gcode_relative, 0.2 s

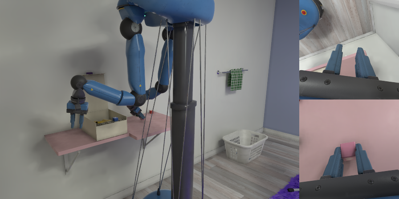R 389 -294 40, -22 -62 -75, -94 33 1, 29. L 263 457 211, 19 0 -98, 75 64 15, 30. Base. Camera -609 1116 556, 53 -82 -21, -84 -54 -1

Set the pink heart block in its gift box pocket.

T1 G91 G1 X-0.3 Y-0.2 Z3.2 A6.7 B-2.6 C-0.2 S19.3
